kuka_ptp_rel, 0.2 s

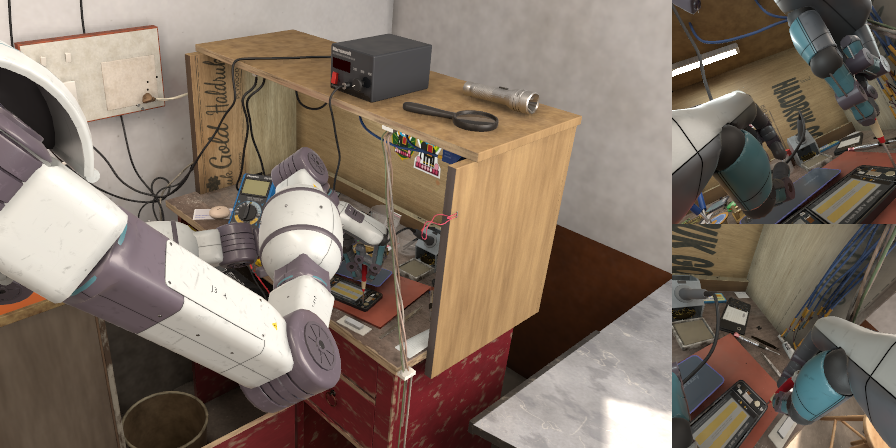R joints 55 10 -52 88 -4 -111 98, 735 -19 858, 8 -1 -100, 55 -83 5, 0, tips 22 44 153, 24 70 155, 9 56 79. L joints 27 21 -26 90 -24 -8 55, 791 97 827, 69 -31 -65, -65 11 -75, 0, tips 24 -45 133, 27 -72 136, 9 -54 92. Torso joints 528. Base. Camera -74 -853 1592, 58 66 -47, 76 -65 3

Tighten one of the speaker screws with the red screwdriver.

R: PTP_REL {A1 -0.24, A2 5.13, A3 -1.83, A4 5.44, A5 3.95, A6 8.85, A7 -9.48}
L: PTP_REL {A1 0.03, A2 -0.05, A3 -0.08, A4 0.13, A5 -0.07, A6 -0.19, A7 -0.08}
